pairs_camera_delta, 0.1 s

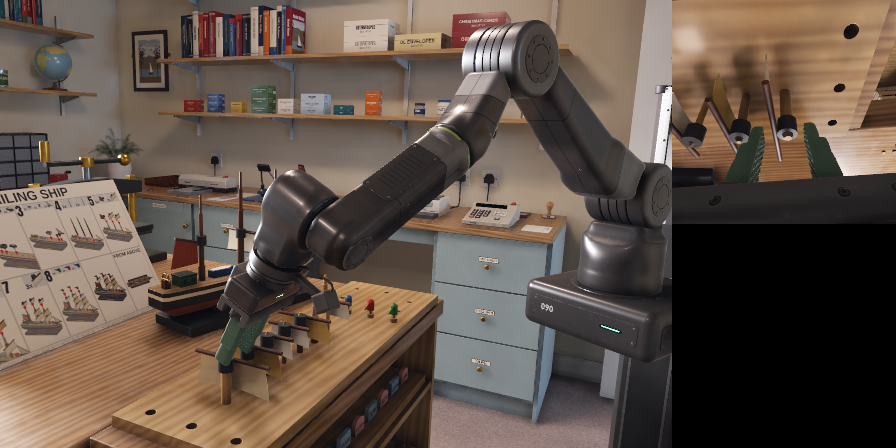R -135 168 755, -42 84 35, -45 14 -88, 37. Base. Camera 403, 3 -98 -18

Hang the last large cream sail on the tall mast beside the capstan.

position x=-6 y=+12 z=+5 rotation rx=+0.0 ry=-0.1 rz=+0.1 | base forward=+0 left=+0 turn_left=+0.0
